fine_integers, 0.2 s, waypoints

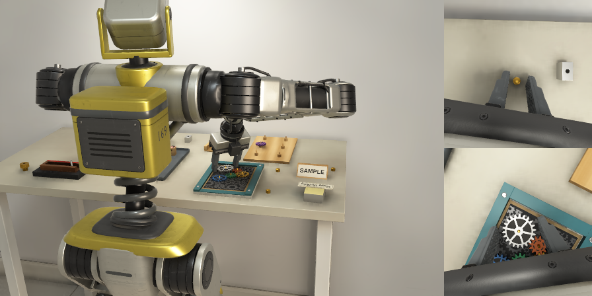R 392 -88 827, 30 25 -92, 65 -76 0, 61. L 632 205 836, 41 -9 -91, -21 -98 0, 27. Base. Camera -914 -451 1387, 90 26 -35, 26 -96 -3
39177,-8830,82697,-27713,-10174,-5589,6134,63168,20502,83601,30069,-3195,6625,2700,0,0,0

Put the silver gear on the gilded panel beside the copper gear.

39204,-8822,82733,-27705,-10166,-5587,6633,63247,20435,82177,30069,-3195,6626,2700,-3,4,-3
